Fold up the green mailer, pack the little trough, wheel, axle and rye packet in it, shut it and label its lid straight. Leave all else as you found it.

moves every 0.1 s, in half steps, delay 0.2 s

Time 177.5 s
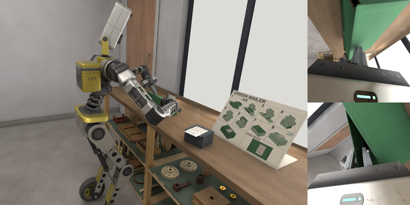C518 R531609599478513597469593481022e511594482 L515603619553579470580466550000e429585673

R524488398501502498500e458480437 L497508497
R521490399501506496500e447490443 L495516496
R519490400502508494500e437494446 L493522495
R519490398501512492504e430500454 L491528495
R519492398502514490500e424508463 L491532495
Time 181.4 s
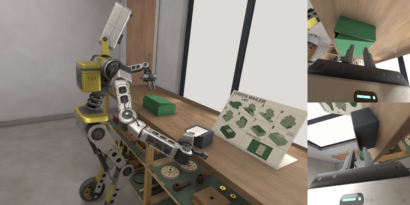C518 R559619480532507595498600493026e481592460 L507603653531582452585499553029e421578679

L507504413502502494500
L514512413
L519528422501500498500
L519536434
L510530461
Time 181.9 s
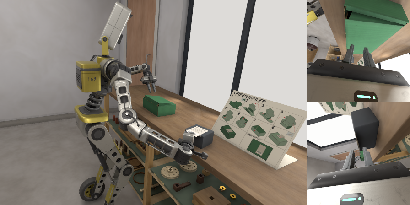C518 R559619480532507595498600493026e481593460 L510604626533582453586494550029e428582675

L502520488
L499514502
L501510503
L501506503
hold
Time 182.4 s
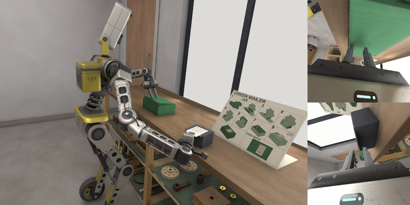C518 R559619480532507595498600493026e481593460 L512610619534581453586493550029e429585673

hold
L499506502
L499512502
L499512502
L502510501503502499500
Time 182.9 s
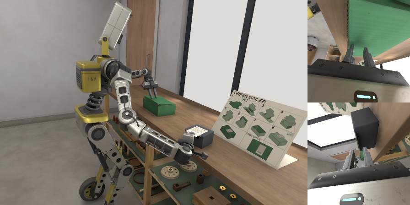C518 R559619480532507595498600493026e481593460 L512612620534581453586494550029e429585673

hold
L500502500500500500500
hold
hold
L500508500
L500514500
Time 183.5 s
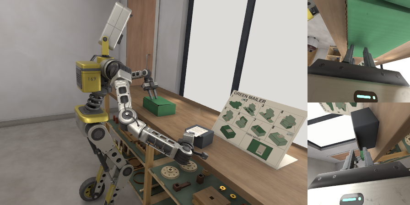C518 R559619480532507595498600493026e481593460 L512613620534582453586493550029e429586673

L500516500
L500514500
L500510500
L500506500
hold
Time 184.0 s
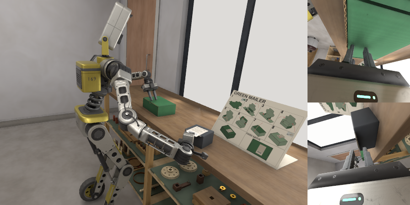C518 R559619480532507595498600493026e481593460 L512616620534582453586493550029e428587672

hold
L503500499
L503496499
L503490499
L500484500
L500478500
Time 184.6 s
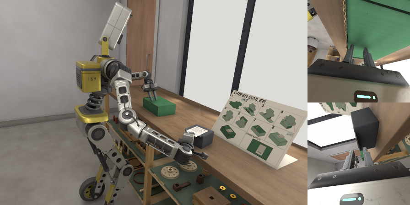C518 R559619480532507595498600493026e481593460 L512616620533582453586493550029e428587672

L500472500
L499466502
L498466506
L498480506
L499494502
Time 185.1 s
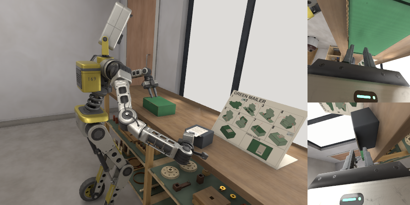C518 R559619480532507595498600493026e481593460 L512609620534582453586493550029e430585673

hold
hold
R504500512 L495496536499500502500
R508500524 L491492574499500504500
R509500531 L489492590497498503500
R510500530 L490492588497500503500
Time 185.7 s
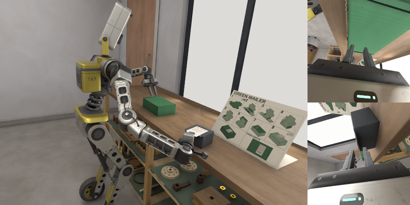C518 R560619482532507595498600493026e481593460 L511607626533582453586494550029e429583674

R510500530 L490492588498500506500
R509500527500500500474 L490492588
R506500517 L490492588499500504500
L490492582499500504500
L493494551499500504500
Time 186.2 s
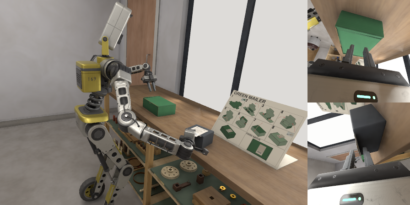C518 R562619489532507595498600493011e480595461 L508605650530582451586498550029e422579679

hold
L502500501
hold
hold
hold
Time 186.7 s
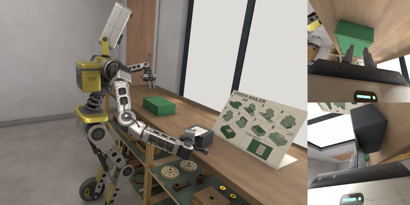C518 R562619490532506595497600494000e480595462 L507603658529582450586500550029e422577680

Re500490494
Re501482487
R500502500498500499500e502478484
R488498487
R459488461e465500491
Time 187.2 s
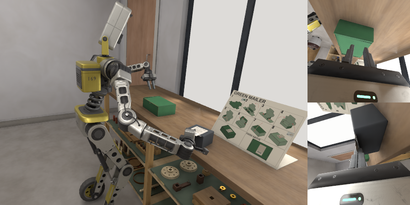C518 R562619490532506595498600494000e480594460 L507603658529582450586500550029e422576680

R439470447e446504490
R434450447e435492484
R448434478500500500500e436476478
R467426520500502500500e434474481
R477436555500504500500e438488494
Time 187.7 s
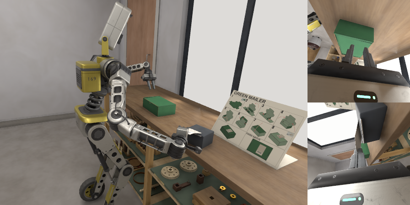C518 R550611480532507594498600493000e470592457 L507603658529582450586500550029e422577680

R478460579503504499500e442504506
R479482590503504499500
R477494594500504500500
R476498596500504500500
R476502598500504500500e464512516
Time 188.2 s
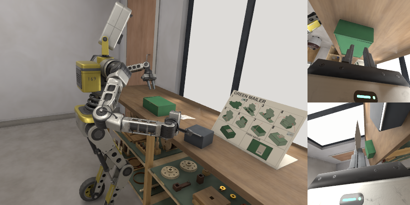C518 R544599498536507593498600493000e454590456 L507604658529582450586500550029e422577680

R478502598500506500500e469508514
R476502596e476508512
R476500596503504499500e483508511
R476502596500504500500
R476502598500504500500
